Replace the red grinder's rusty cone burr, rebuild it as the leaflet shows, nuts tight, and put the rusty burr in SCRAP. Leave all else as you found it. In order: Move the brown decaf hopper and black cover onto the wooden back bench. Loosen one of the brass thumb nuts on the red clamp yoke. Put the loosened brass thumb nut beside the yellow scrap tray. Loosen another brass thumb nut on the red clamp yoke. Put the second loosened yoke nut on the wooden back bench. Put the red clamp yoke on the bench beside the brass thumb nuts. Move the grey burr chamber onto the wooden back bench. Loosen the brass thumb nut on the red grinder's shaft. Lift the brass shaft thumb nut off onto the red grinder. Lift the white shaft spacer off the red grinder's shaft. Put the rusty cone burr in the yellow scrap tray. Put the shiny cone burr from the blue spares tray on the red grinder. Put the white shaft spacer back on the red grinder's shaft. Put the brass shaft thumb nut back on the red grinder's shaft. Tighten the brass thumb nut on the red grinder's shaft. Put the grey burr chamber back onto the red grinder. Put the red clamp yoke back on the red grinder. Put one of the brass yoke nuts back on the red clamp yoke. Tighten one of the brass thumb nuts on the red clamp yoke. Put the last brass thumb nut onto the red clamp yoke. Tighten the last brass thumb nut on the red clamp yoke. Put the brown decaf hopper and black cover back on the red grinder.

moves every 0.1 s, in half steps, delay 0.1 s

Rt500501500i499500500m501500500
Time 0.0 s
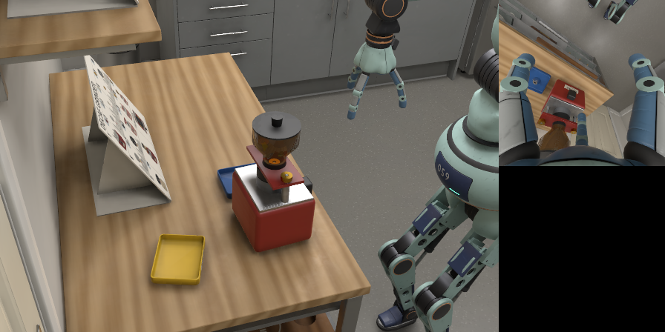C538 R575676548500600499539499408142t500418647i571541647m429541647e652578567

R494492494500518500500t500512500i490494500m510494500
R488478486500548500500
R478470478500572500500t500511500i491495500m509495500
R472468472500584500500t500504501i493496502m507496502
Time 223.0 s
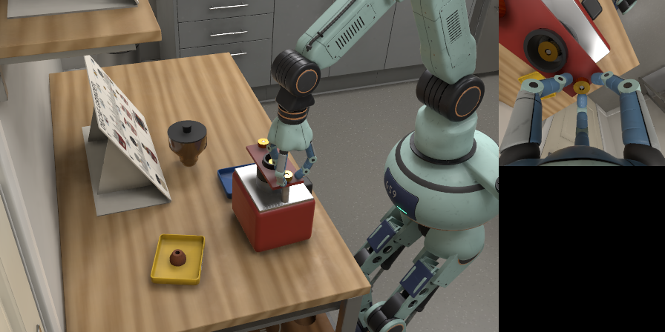C538 R524693495500600500571500429034t500475646i522512646m479513646e589586534

R500500500500380498500
R500500500500388498500t500504500
R500500500500430500500t500504500i496498500m503498500
R500500500500474500500t500504500i496498500m503498500
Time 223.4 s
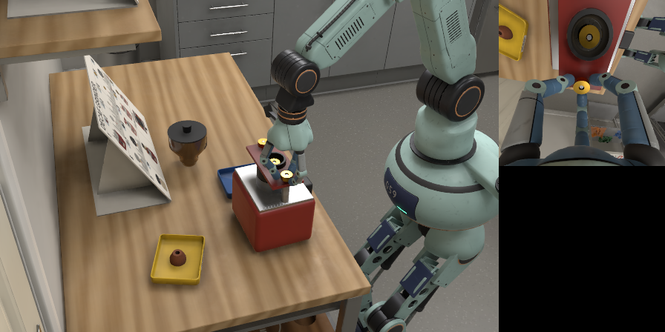C538 R524693495500600500600500509027t500479646i518511646m481511646e588586534

Rt500504500i496498500m503498500
R500500500500500500500t500499500i501500500m501499500
R500500500500508500500t500504498i495497497m504497498
R500500500500550500500t500508496i490494494m510494495
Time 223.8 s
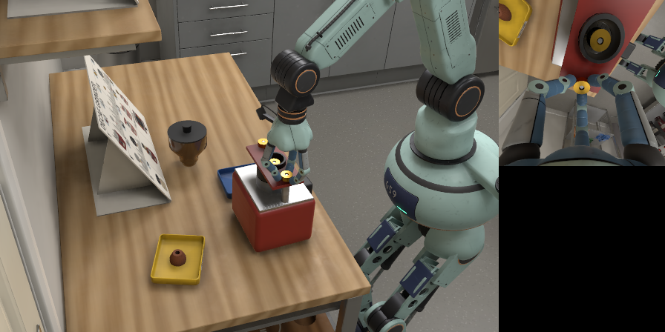C538 R524693495500600500598500521023t500481647i516510647m483510647e588586534

R500500500500594502500t500510496i488493494m511494494
R500500500500616502500t500508497i490495496m509494496
R500500500500620500500t500508497i489494495m509493495
R500500500498620500500t500510496i487494494m510492494
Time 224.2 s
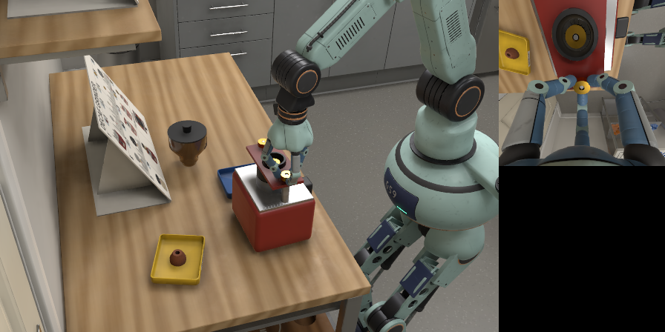C538 R524693495500600500593500463021t500482646i516509646m485510646e588586534

R500500500500620500500m511492493
R500500500500622500500m511492494
R500500500500620500500
R500498500500620502500
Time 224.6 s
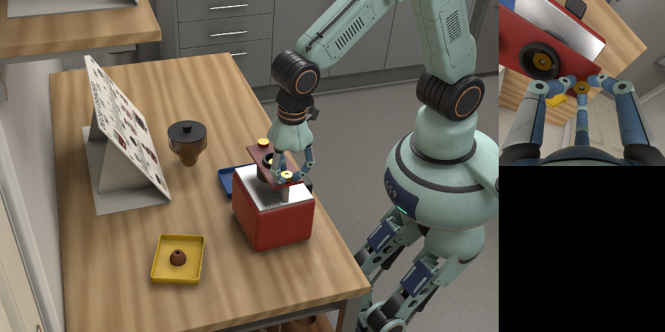C538 R524693495500600500529500404020t500482646i516509646m484510646e588586534

R500500500500620502500
R500500500498620500500
R500498500498620500500
R500498500500620500500
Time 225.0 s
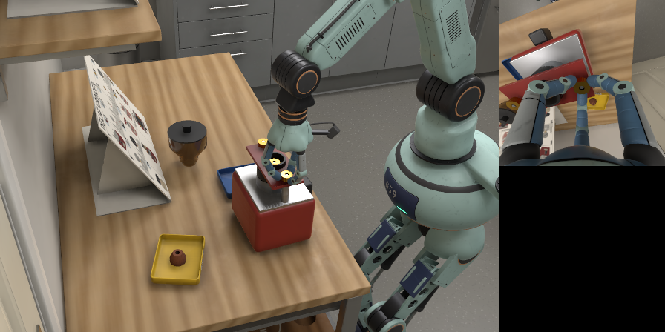C538 R524693495500600500443500418020t500482646i515509646m484510646e588586534

R500500500500620502500
R500500500500620502500
R500498500498620500500
R500498500498622500500
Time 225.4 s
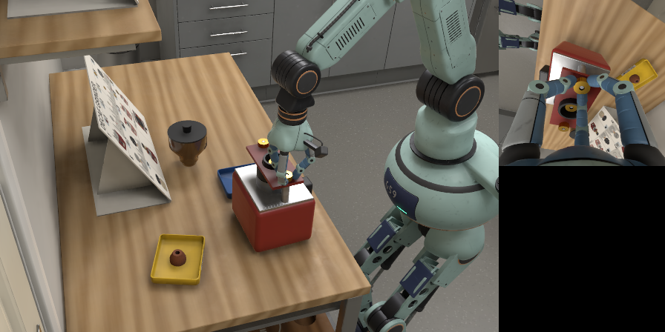C538 R524693495500600500400500493020t500482646i515509646m484510646e588586534

R500498500500620502500
R500498500500620502500
R500498500500620500500
R500498502500620500500
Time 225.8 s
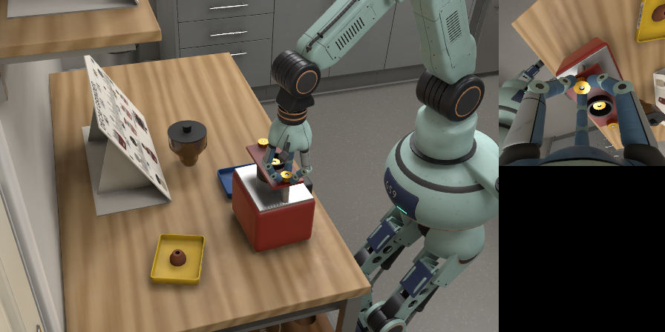C538 R524693495500600500433500574020t500482646i515509646m484510646e588586534

R500498500500622502500t500507496i490495495m509493495
R502498500500622502500t500503499i497498499m503498499
R502498500498604500500t500499500i501501500m499501500
R500498500500520500500t500497500i503502500m497502500
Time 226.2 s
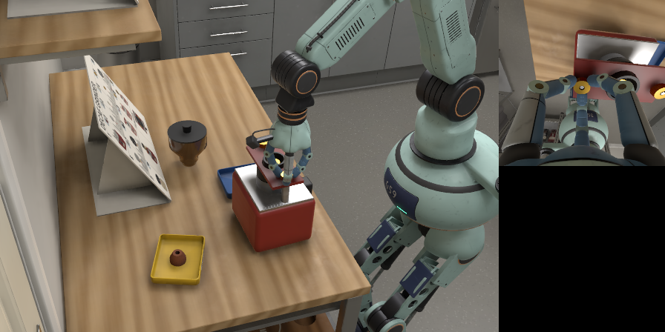C538 R524693495500600500516500599021t500482646i516509646m484510646e588586534

R500500500500432500500t500495500i504503500m495502500
R500500500500388500500
R500500500500378500500m498501500
R500500500502380500500t500498500m499500500
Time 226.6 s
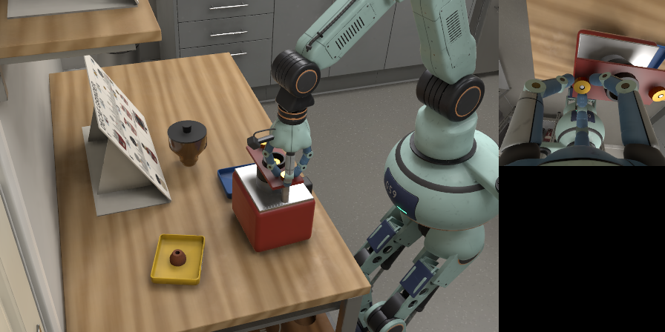C538 R524693495500600500489500599030t500477646i520511647m480512646e588586534

R500500500502380500500i501501500m499500500
R500500500500380498500
R500500500500382498500
R500500500500380500500
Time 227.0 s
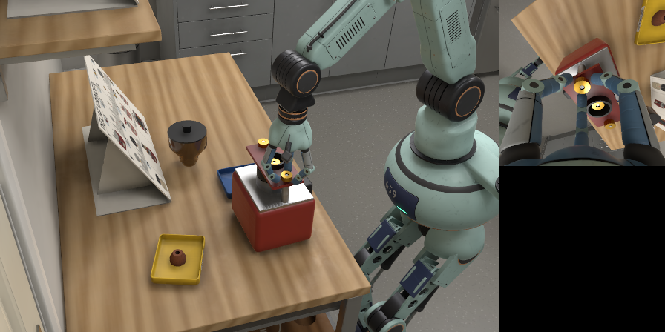C538 R524693495500600500415500553033t500475646i521512647m479512646e588586534

R500500500500378500500
R500500500502380500500
R500500500502380500500
R500500500500380498500
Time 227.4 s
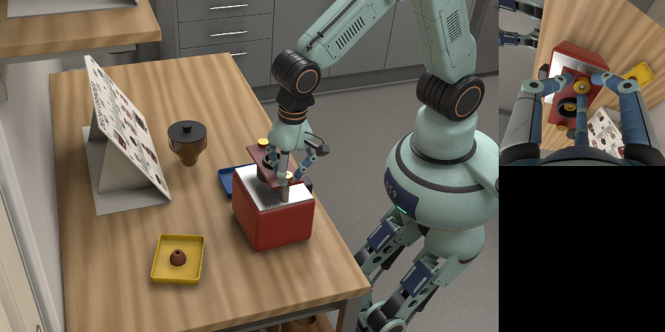C538 R524693495500600500406500467033t500475647i521513647m479512646e589586534

R500500500500380498500
R500500500502380500500
R500500500502380500500
R500500500500380500500
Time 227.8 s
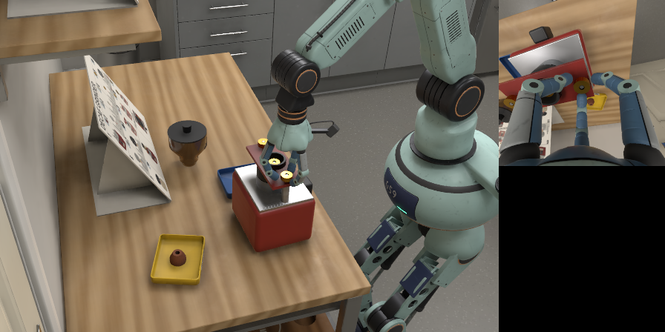C538 R524693495500600500467500406033t500475647i521513647m479512646e588586534

R500500500500380500500
R500500500500380500500
R500500500502380498500
R500500500502380500500
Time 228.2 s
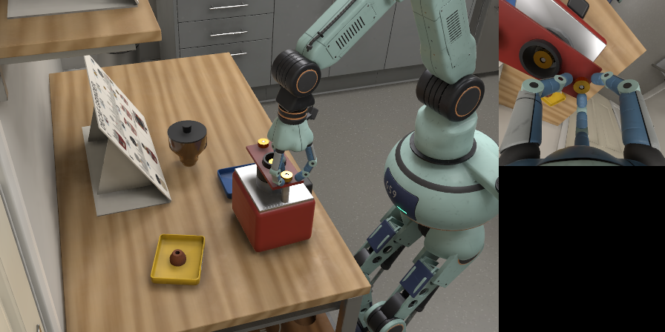C538 R524693495500600500553500415033t500475647i521513647m479512646e589586534

R500500500500380500500t500505500i496497500m503498500
R500500500500380500500
R500500500500388500500t500505500i496497500m503498500
R500500500500432500500t500505500i495497500m504498500
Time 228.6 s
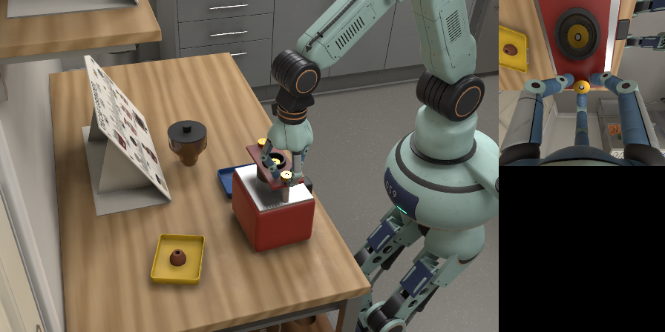C538 R524693495500600500599500490028t500479647i519511647m480511646e588586534

R500500500500476500500t500505500i495498500
R500500500500496500500t500499500i498499500m504498501
Rt500502499i497498498m502499499
R500500500500508500500t500507496i491494495m507496496
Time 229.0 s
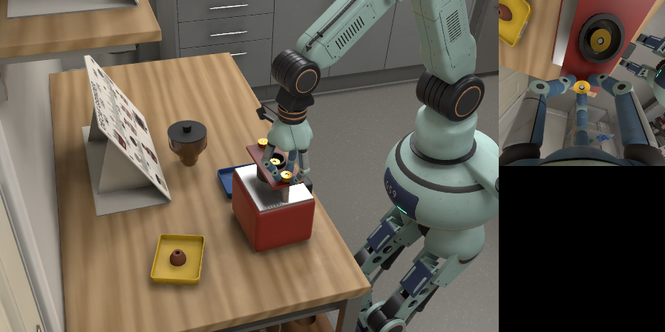C538 R524693495500600500598500521023t500481647i516510648m483510647e588586534

R500500500500550500500t500514494i485491491m514492492
R500500500500594500500i484491491m514492492
R500500500500616500500t500514494i483491491m515491492
R500500500500620500500t500515493i481490489m516489490
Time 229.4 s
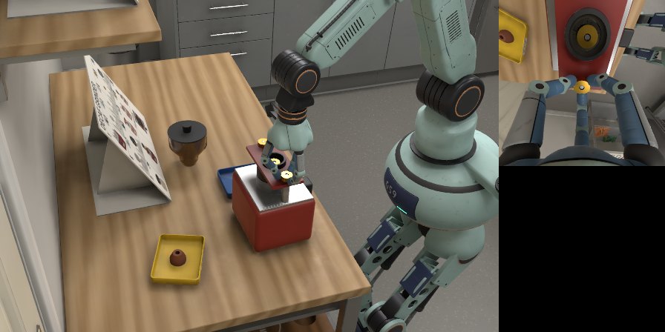C538 R524693495500600500599500484020t500482646i516509646m484509646e588586534

R500500500500622500500t500516492i479488488m518488489
R500498500500620500500t500517492i478488487m519487488
R500498500500620502500i479488487
R500500500500620502500
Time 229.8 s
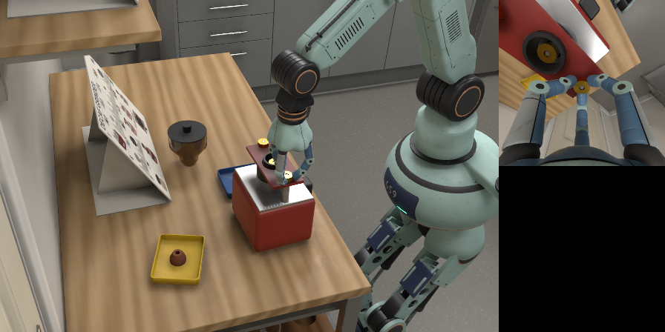C538 R524693495500600500550500413019t500483646i515509646m484509646e588586534

R500498500498620500500
R500498500498620500500
R500498500500622500500
R500498500500622500500
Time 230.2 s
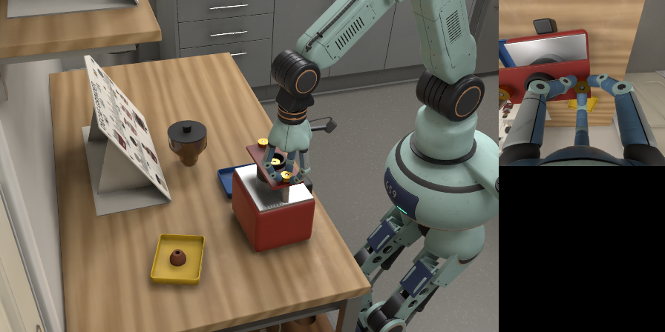C538 R524693495500600500463500407019t500483646i515509646m484509646e588586534

R500498500500622502500
R500498500500620502500
R500498500498620500500
R500498500498620500500
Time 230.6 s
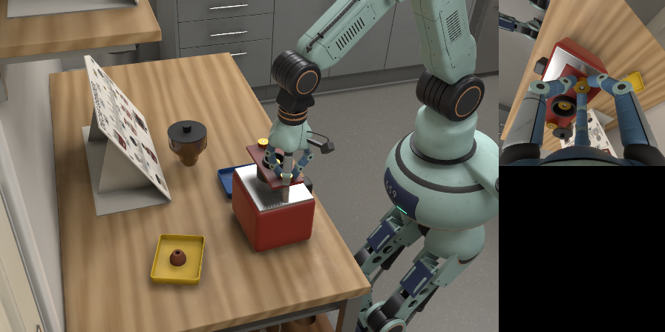C538 R524693495500600500404500471019t500483646i515509646m484509646e588586534

R500498500500620502500
R500498500500620502500
R500498502500620500500
R500498502500620500500
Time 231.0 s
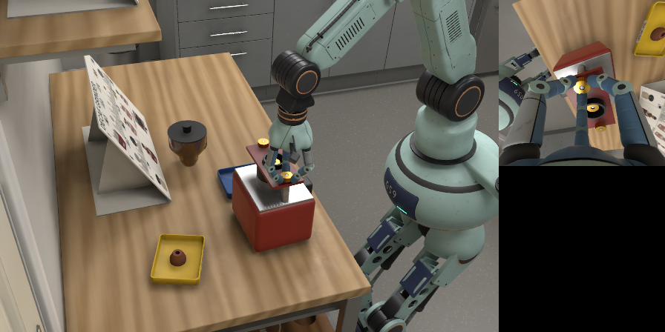C538 R524693495500600500418500557019t500483646i515509646m484509646e588586534

R500498500500622502500
R502498500500622502500t500513494i484491491m515490491
R502498500500620500500t500504498i494497497m505497497
R500498500500604500500t500499500i501500500m499500500
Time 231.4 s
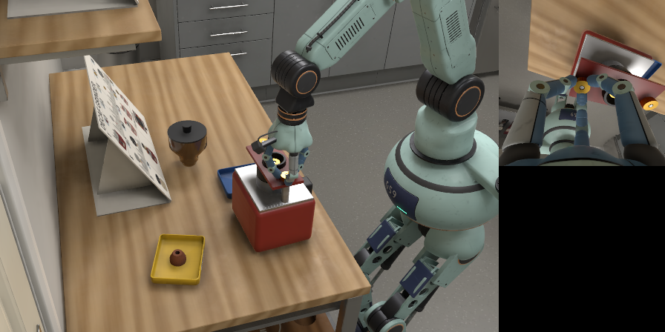C538 R524693495500600500494500600019t500483646i515509646m485509646e588586534

R500498500500520500500t500497500i502502500m497501500
R502498500500430500500t500495500i504502500m496502500
R500500500500390500500t500494500i505503500m494503500
R500500500500380500500i505503500m496502501
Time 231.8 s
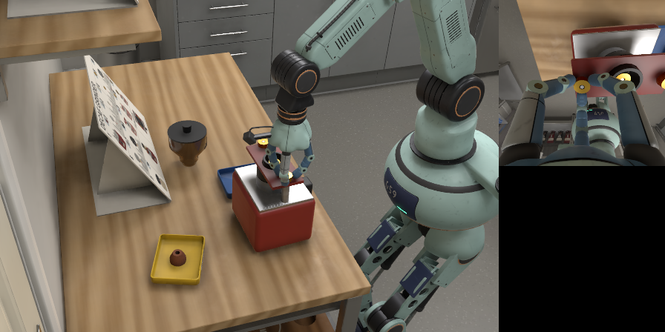C538 R524693495500600500511500599026t500479647i518511647m482510646e588586534

R500500500500380500500i503502500
R500500500500380500500i501501500
R500500500500380500500
R500500502502378498500
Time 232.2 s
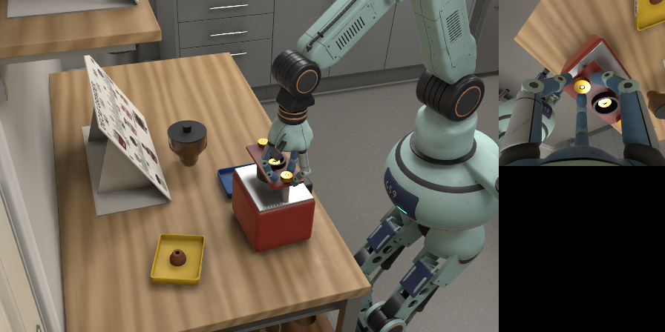C538 R524693495500600500430500571035t500475647i522513647m478512647e589586534

R500500502502382498500
R500500500500382500500
R500500500500380500500
R500500500500380500500
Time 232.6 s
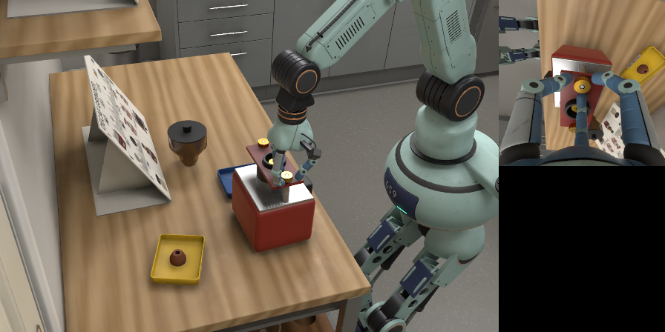C538 R524693495500600500401500489035t500475647i522513647m478512647e589586534

R500500498502380498500
R500500500502378498500
R500500500500380500500
R500500500500382500500
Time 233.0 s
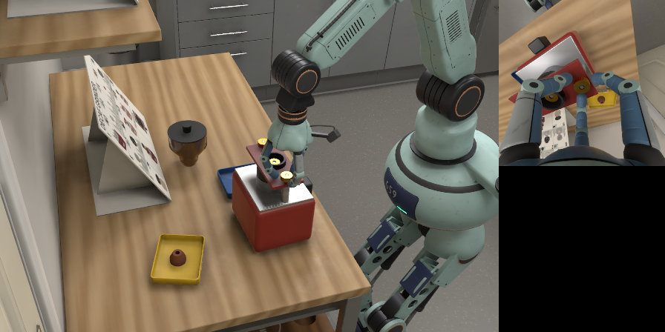C538 R524693495500600500447500415035t500475647i522513647m478512647e588586534

R500500500500382500500
R500500500500380500500
R500500500502380500500
R500500500502378500500
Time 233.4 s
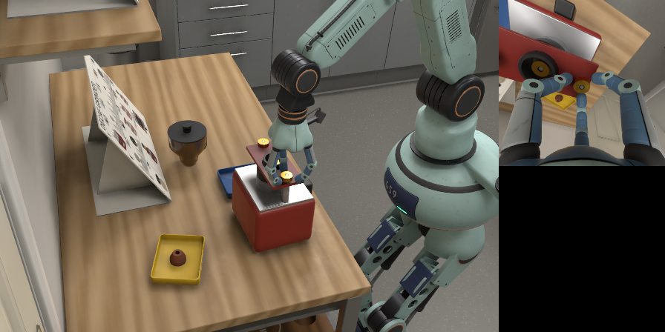C538 R524693495500600499533500405035t500475647i522513647m478512647e589586534

R500500500500380498500
R500500500500380498500t500505500i495497500m505497500
R500500500500380500500
R500500500500386500500t500505500m505497500
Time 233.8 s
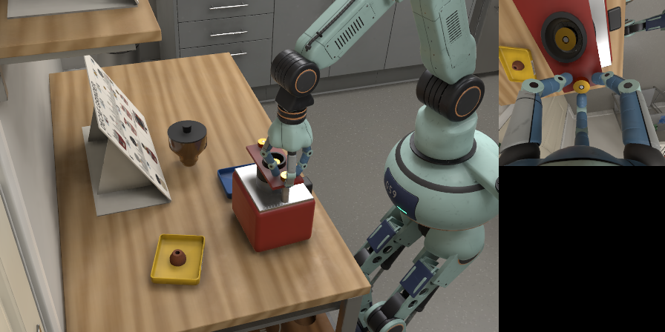C538 R524693495501600500594499467034t500475647i522513647m478512647e588586534

R500500500500428500500t500505500i495497500m505497500
R500500500500474500500t500505500i495497500m505497500
Rt500501500i495497500m501500500
Rt500504498i495497497m506497497
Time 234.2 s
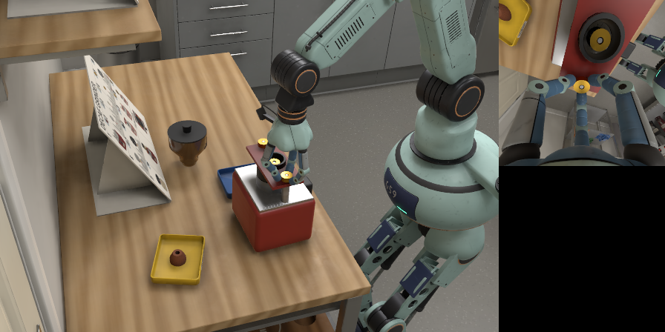C538 R524693495500600500598500521023t500481647i517510647m483509648e588586534

R500502500500508500500t500511494i487492492m515492491
R500502500500548502500t500514493i485491490m518490490
R500500500500592502500m517491491
R500498500500612500500t500513494i484491491m517490491
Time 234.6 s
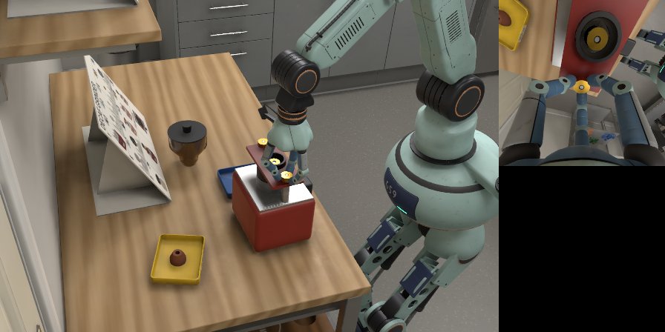C538 R524693495500600500600500506020t500482646i515509646m485509647e588586534

R500500500500614500500t500515493i482490490m518488489
R500500500500614500500t500517492i480489488m520487487
R500498500500614500500t500517491i479489487m521487486
R500500500500616500500
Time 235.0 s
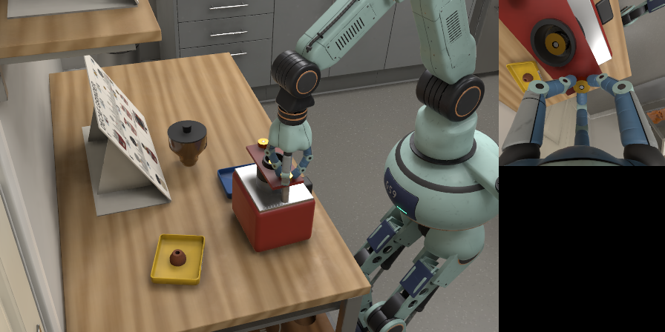C538 R524693495500600500571500430019t500482646i515508646m485509647e588586534

R500500500500616502500
R500498500498614502500
R500498500498614500500
R500498500500616500500
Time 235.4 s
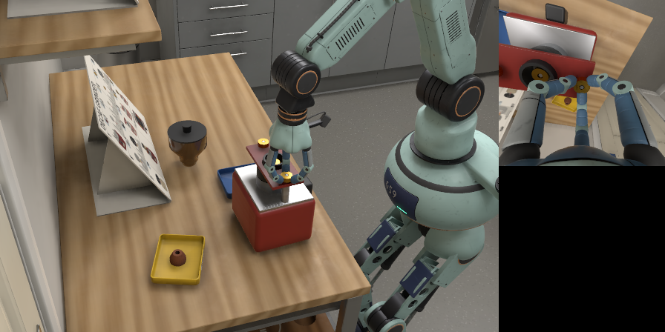C538 R524693495500600500493500400019t500482646i515509646m485509646e588586534

R500498500500614500500
R500498500500614500500
R500498500500616500500
R500500500500614502500m520486487
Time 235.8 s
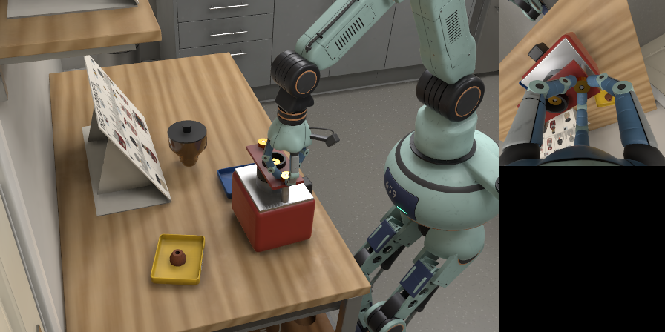C538 R524693495500600500420500440019t500482646i515509646m485509646e588586533

R502500500498614502500
R502498500498614502500
R500498500500616500500
R500498500500616500500
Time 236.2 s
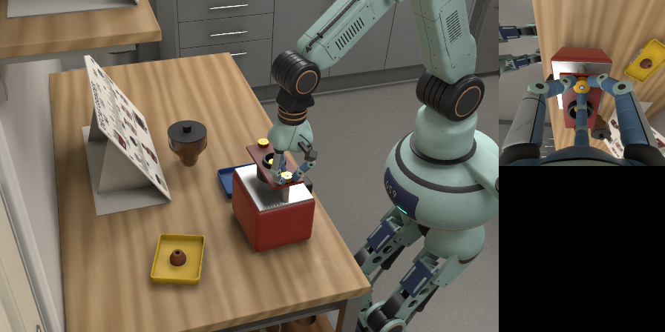C538 R524693495500600500402500521019t500482646i515509646m485509646e588586534

R500498500500614500500
R500500500500614502500
R500500500500616502500
R500498500498614502500t500517492i477491487m519484487
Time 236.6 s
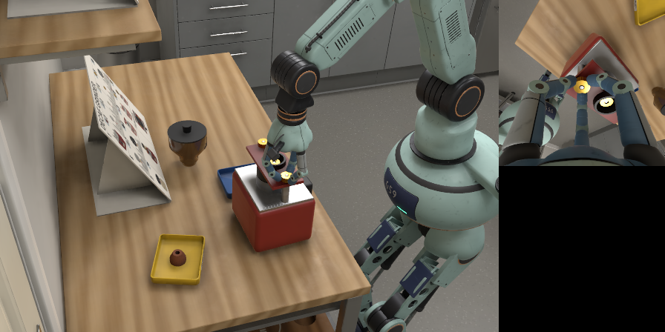C538 R524693495500600500452500588019t500482646i516508646m486510646e588586533

R500498500498608500500
R500500500500568500500t500514493i478498489m513480489
Rt500516492i475501488m513476487
Rt500517492i474502488m513474487
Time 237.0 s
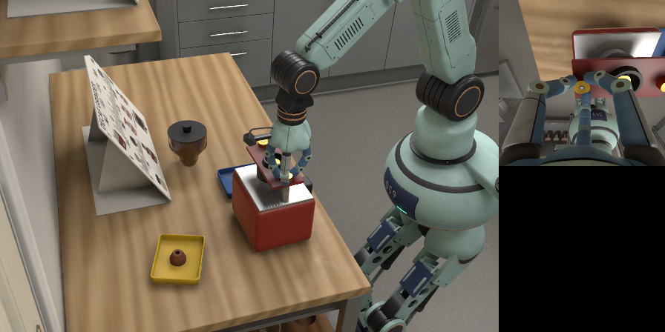C538 R524693495500600500521500598020t500482646i517502646m489515646e588586534

Ri473502487m514475486
Rt500513494i480496490m514485490
R500498500t500505498i494497497m505495497
Rt500499500i502497500m501503500
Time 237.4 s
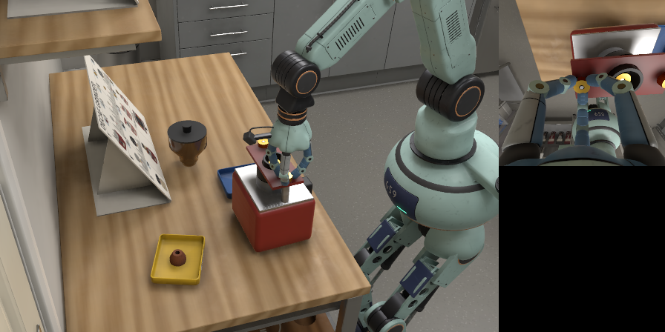C538 R524693495500600500522500598019t500482646i516507646m486510646e588586534

Rt500497500i504499500m498503500
Rt500495500i505500500m497503500
R500500500t500493500i506504500m492503500
Rt500495500i504506500m493501500
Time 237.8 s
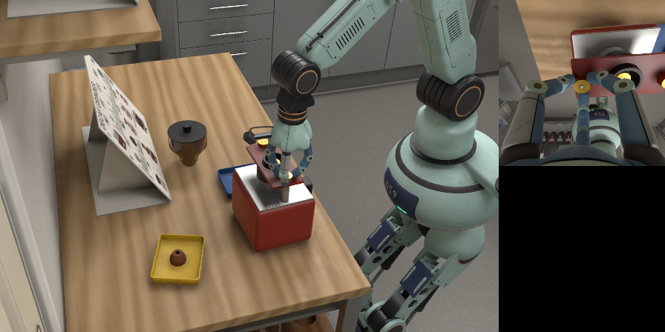C538 R524693495500600500522500597026t500479647i520506646m484513647e588586534

Ri501506500m495499500
hold
hold
R500486500
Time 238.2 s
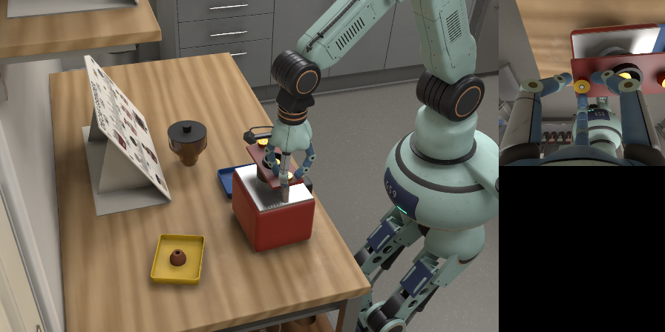C538 R524693495500600500523500597036t500474647i523512646m478514647e588586534

R500474502t500494500i505504500m494503500
R494472506t500482500i515509500m484509500
R488476514500502500500t500471500i525515500m474514500
R476482528500506500500t500464500i532518500m468518500
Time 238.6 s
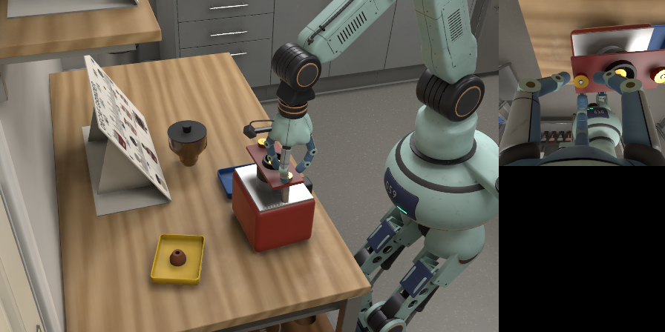C538 R524689496500600500523500597047t500468647i527515647m473516647e590585535

R464486542500510500500i525514500
R452492556500514500500
R445496566500516500500
R443498570500518500500
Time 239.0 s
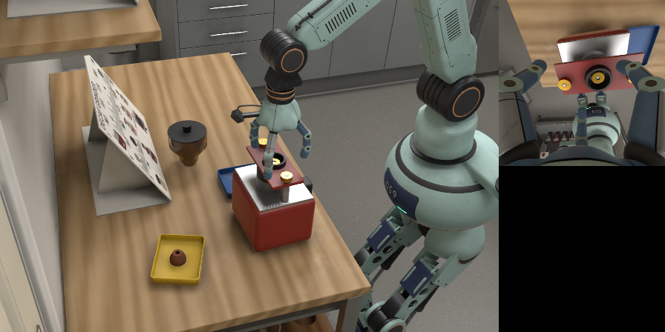C538 R517686504500600500529500596117t500433647i557533647m443533647e588585537

R443502570502518500500
R443506570502516500500
R443506570502516500500
R445508570500516500500
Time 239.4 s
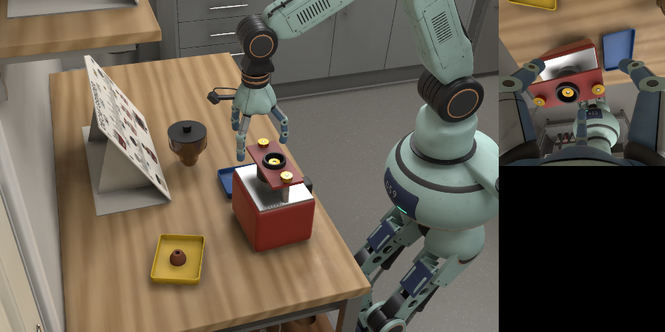C538 R504686520500600500542500591120t500432647i559534647m441534647e581588539

R445510570500518502500
R443514570502518502500
R445514568502516502500
R445516570502516500500
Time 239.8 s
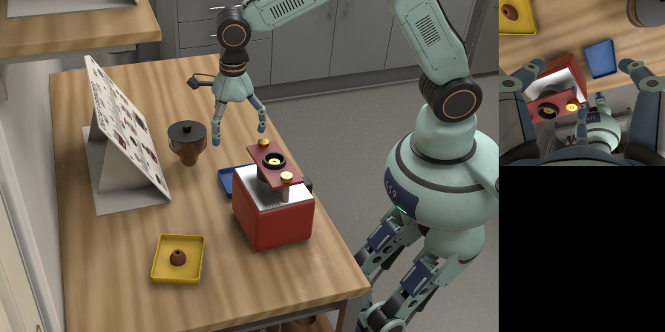C538 R491688535500600500553500585120t500432647i559534647m441534647e572593543

R445518570500518500500
R445522570500518502500
R447524570502516502500
R449526568502516502500
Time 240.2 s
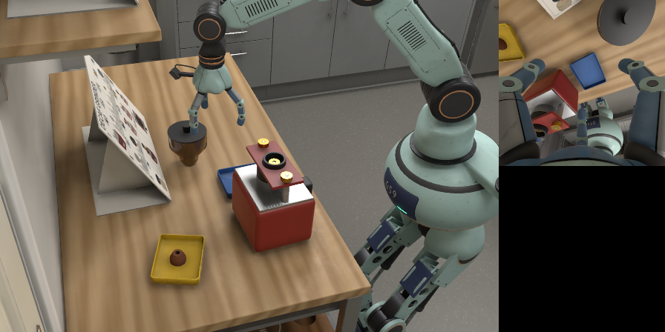C538 R479692550501600499563500577120t500432647i559534647m441534647e561601549

R449528566500516502500
R450532564500516502500
R452538564500518502500
R460542552502516500500
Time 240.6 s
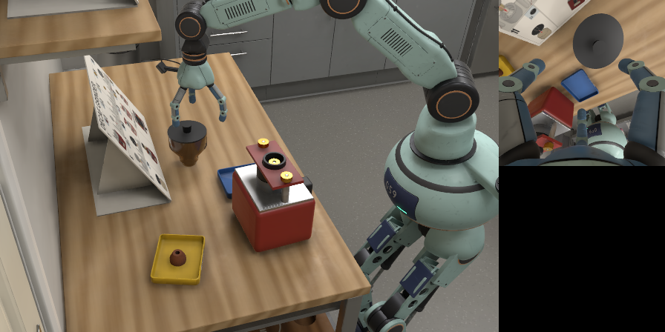C538 R468698565500600500572500569120t500432647i559534647m441534647e551612556

R468542540502512500500
R480536524
R492530512500504502500
R498518504
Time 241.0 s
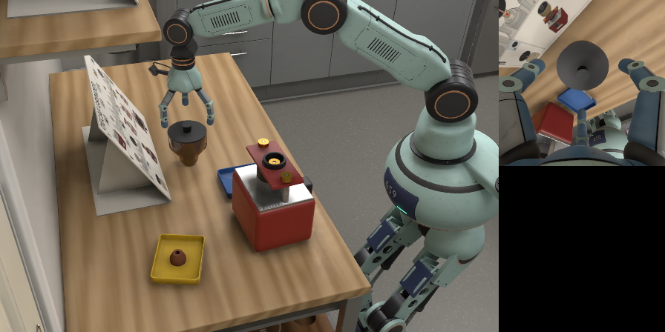C538 R461707574501600500578499562120t500432647i559534647m441534647e544623561

hold
hold
hold
R500518498
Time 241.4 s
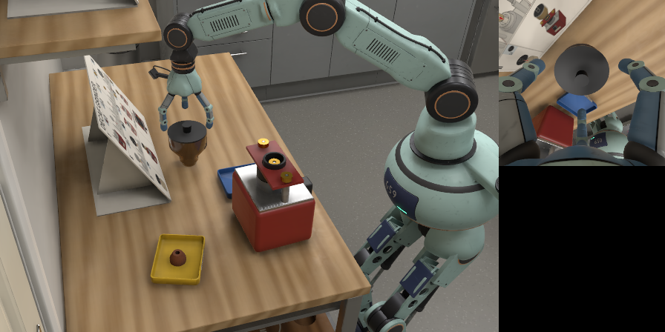C538 R461709574500600500579500561120t500432647i559534647m441534647e543623561

R500540498
R500556498
R500560500
R500548500
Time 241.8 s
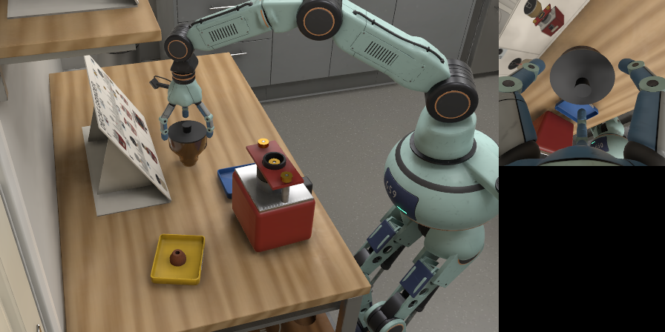C538 R461718574500600500579500561120t500432647i559534647m441534647e542626561

R500532500
R500516500
hold
hold
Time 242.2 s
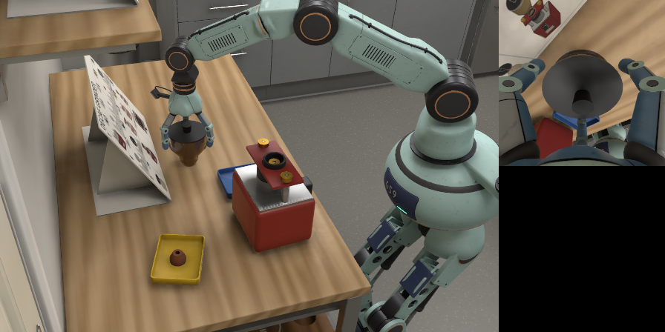C538 R461724574500600500579500561120t500432647i559534647m441534647e540629561

Rt500507500i495498500m505497500
Rt500513500i490495500m510494500
Ri490495500
Ri490494500m510495500
Rt500492500i496498500m498501500
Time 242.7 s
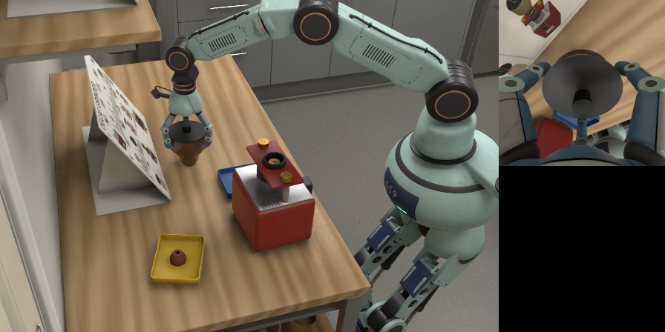C538 R461724574500600500579500561103t500442647i551530647m448530647e540629561

Rt500498500i494496500m507496500
Rt500507501i486493500m515491500
Rt500516500i479488498m524487498
hold
